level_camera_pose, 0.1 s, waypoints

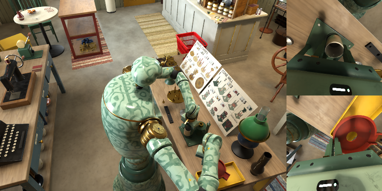R 292 1024 512, -1 100 0, 90 1 -44, 4. L 261 1107 796, 0 100 -1, -60 1 80, 51. Base. Camera 1174, -3 69 72, 100 4 0
R573756378499600500590501456004 L565777449500600499440501580051 B500500500

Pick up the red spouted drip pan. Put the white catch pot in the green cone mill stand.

R573756378500600499590500456000 L567779449501600500440501580041
